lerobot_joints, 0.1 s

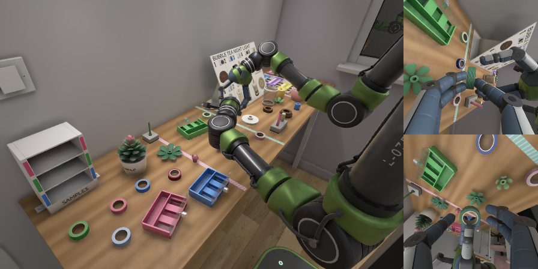R joints 9 9 101 55 -83 146, 548 -139 953, -7 49 -87, -76 -59 -27, 55, tips 0 -37 145, 12 35 146, -12 36 146. L joints -20 -4 96 99 -45 74, 528 -98 946, 47 -71 -53, 10 -55 83, 11, tips 0 14 144, 12 -14 146, -12 -14 146. Torso joints 667. Base. Camera 131 523 1354, 52 -62 -58, -75 -66 4
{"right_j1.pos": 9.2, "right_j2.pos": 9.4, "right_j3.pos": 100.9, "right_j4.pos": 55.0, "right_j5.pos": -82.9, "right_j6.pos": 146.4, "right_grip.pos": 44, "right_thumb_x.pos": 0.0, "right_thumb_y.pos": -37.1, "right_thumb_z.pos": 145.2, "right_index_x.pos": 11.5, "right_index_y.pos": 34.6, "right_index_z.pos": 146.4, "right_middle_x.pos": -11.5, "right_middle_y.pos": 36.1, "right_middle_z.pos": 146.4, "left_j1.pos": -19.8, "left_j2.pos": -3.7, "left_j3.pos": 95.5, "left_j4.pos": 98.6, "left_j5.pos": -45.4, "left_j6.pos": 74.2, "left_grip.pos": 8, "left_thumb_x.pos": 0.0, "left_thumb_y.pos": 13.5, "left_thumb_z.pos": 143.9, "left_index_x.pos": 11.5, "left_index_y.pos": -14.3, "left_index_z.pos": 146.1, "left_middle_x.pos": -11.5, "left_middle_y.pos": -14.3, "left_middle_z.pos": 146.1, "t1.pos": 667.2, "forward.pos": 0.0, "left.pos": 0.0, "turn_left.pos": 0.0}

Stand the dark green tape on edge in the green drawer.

{"right_j1.pos": 9.1, "right_j2.pos": 9.8, "right_j3.pos": 103.0, "right_j4.pos": 51.2, "right_j5.pos": -83.6, "right_j6.pos": 147.2, "right_grip.pos": 50, "right_thumb_x.pos": 0.0, "right_thumb_y.pos": -40.4, "right_thumb_z.pos": 145.2, "right_index_x.pos": 11.5, "right_index_y.pos": 38.5, "right_index_z.pos": 146.3, "right_middle_x.pos": -11.5, "right_middle_y.pos": 39.3, "right_middle_z.pos": 146.4, "left_j1.pos": -17.5, "left_j2.pos": -0.6, "left_j3.pos": 96.8, "left_j4.pos": 85.2, "left_j5.pos": -50.9, "left_j6.pos": 84.2, "left_grip.pos": 0, "left_thumb_x.pos": 0.0, "left_thumb_y.pos": 5.0, "left_thumb_z.pos": 140.4, "left_index_x.pos": 11.5, "left_index_y.pos": -6.8, "left_index_z.pos": 143.4, "left_middle_x.pos": -11.5, "left_middle_y.pos": -6.8, "left_middle_z.pos": 143.4, "t1.pos": 667.2, "forward.pos": 0.0, "left.pos": 0.0, "turn_left.pos": 0.0}
